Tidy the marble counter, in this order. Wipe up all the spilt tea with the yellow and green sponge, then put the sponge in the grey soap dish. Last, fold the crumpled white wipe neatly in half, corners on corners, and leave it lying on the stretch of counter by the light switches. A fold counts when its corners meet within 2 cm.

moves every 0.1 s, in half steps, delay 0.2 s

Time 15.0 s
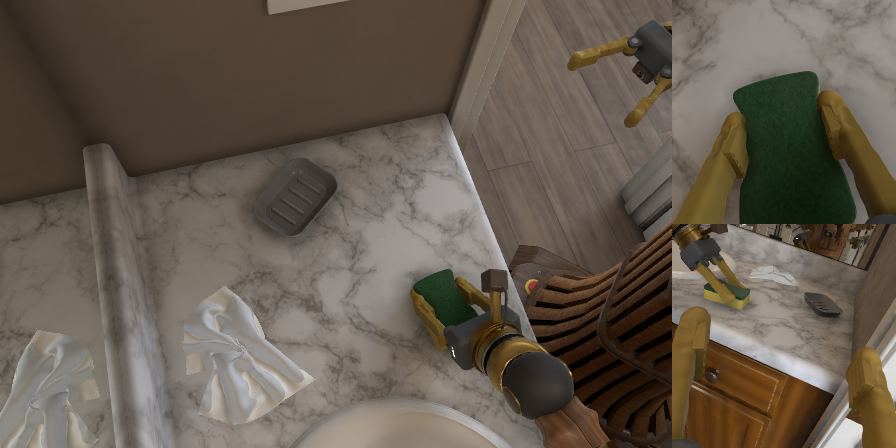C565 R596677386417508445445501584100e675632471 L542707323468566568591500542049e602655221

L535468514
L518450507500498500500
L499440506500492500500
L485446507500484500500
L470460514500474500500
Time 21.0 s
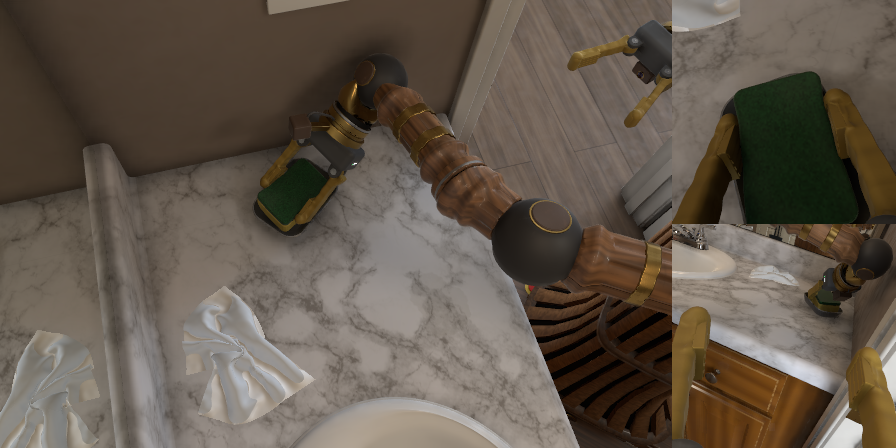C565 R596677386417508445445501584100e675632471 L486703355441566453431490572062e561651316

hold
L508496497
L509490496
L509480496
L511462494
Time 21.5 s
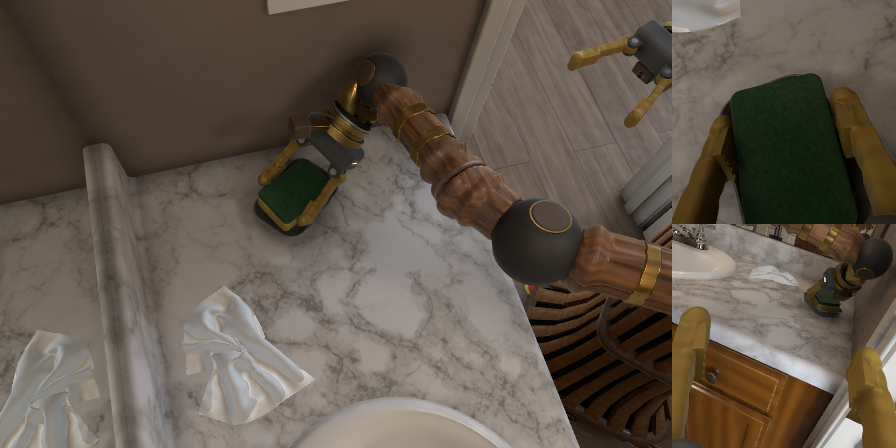C565 R596677386417508445445501584100e675632471 L486703355441566453431490572067e561651316

L510448488
L505446473500504500500
L499454451498506498500
L485470421496510499500
L473486397496514499497
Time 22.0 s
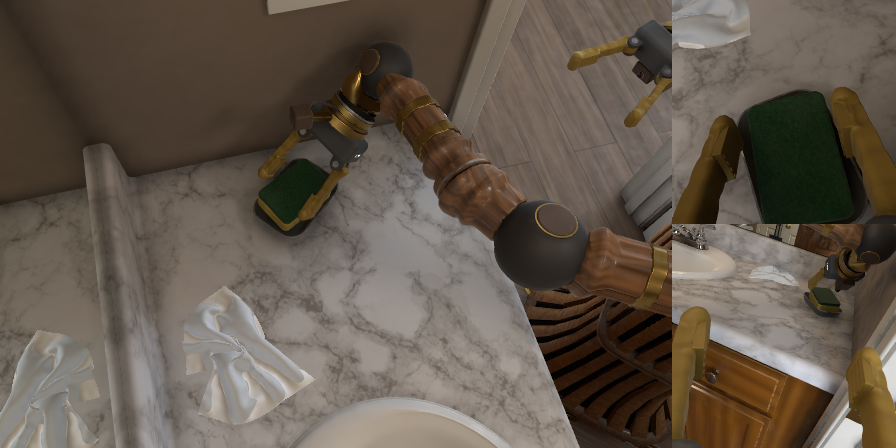C565 R596677386417508445445501584100e675632471 L487695354441566453432490573067e560647314

L466496380496516499500
L463502375493518497497
L462502373493518497500
L462502373493518497500
L462502371493518497500
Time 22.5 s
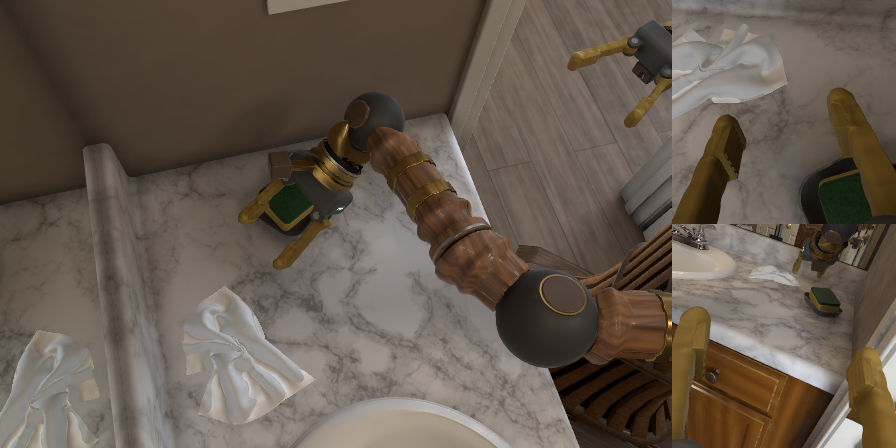C565 R596677386417508445445501584100e675632471 L479693333437565458440494580063e558644293

L462502371493518497500
L465502376495518497500
L466502384496516499497e512518453
L475502407496512499500e509518472
L483502432496510499500e499522494
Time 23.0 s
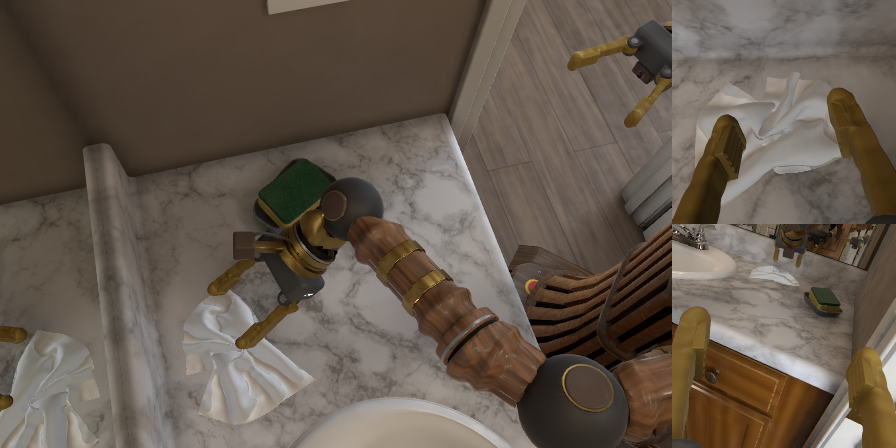C565 R596677386417508445445501584100e675632471 L470694307433564463451498587063e560643273

L493500463e494514513
hold
L503498493
hold
hold
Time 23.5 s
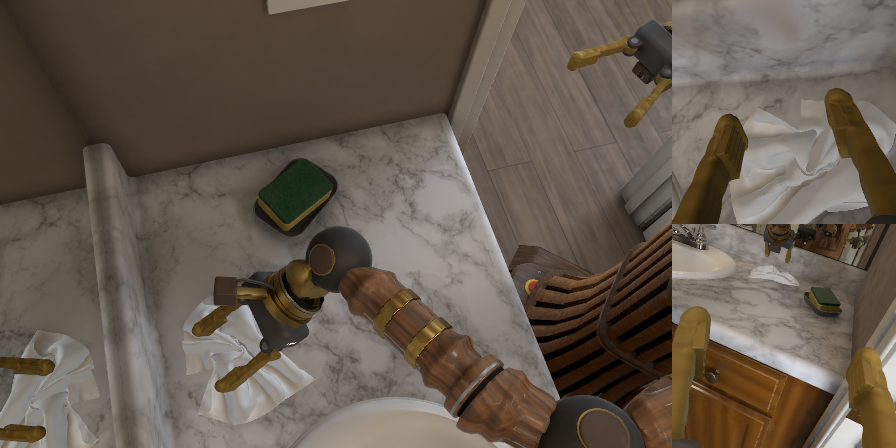C565 R596677386417508445445501584100e675632471 L467694297432564466455501590060e563645264

hold
hold
L497504494499498504487
L488514492497498507466
L477528486494496509500
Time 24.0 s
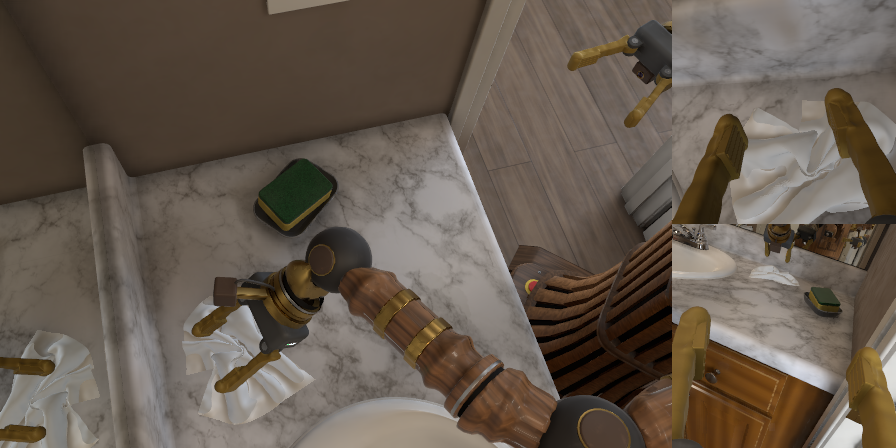C565 R596677386417508445445501584100e675632471 L467694297432564465455501589060e563645264

L471538485494496511472
L475540484494496511500
L484538491
L495536493
L499534494
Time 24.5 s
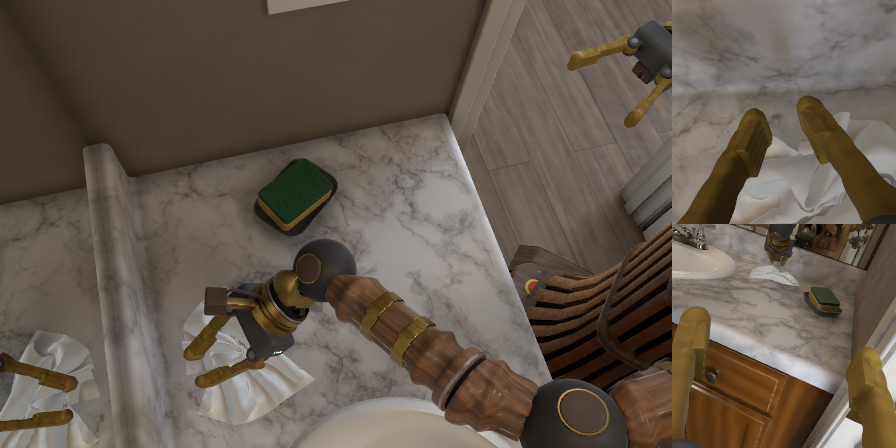C565 R596677386417508445445501584100e675632471 L461701294428558461453501588022e561648268

L501530496
L503528495
L505522495
L506516497
hold
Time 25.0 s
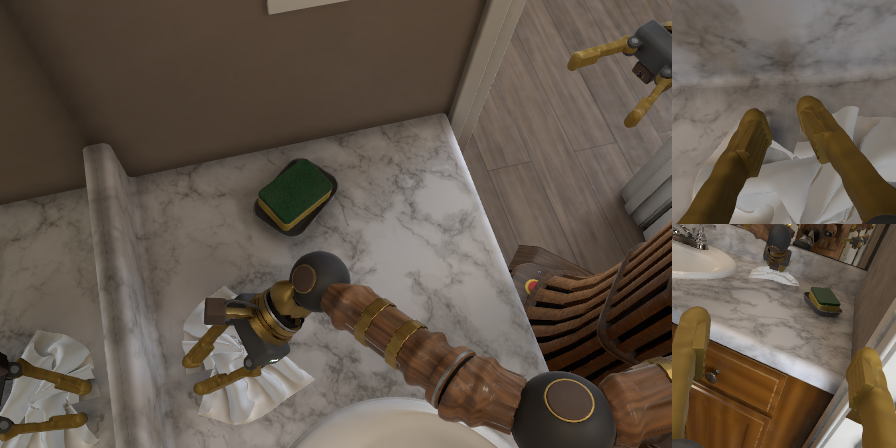C565 R596677386417508445445501584100e675632471 L460708294428557461453501588022e561652270

hold
hold
hold
L506504499500500498506
L507504503500500498520
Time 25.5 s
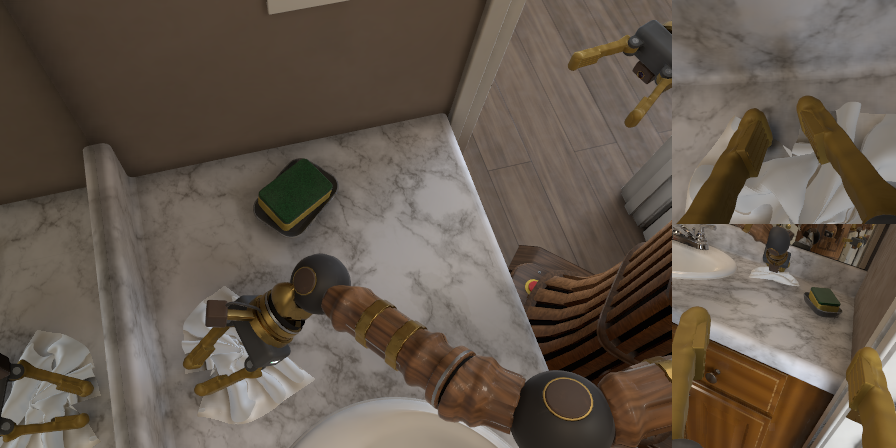C565 R596677386417508445445501584100e675632471 L460708294428557461453500588022e561652271

L508506509
L510506512500500498521
L513506516
L513508518500500498523
L514508520
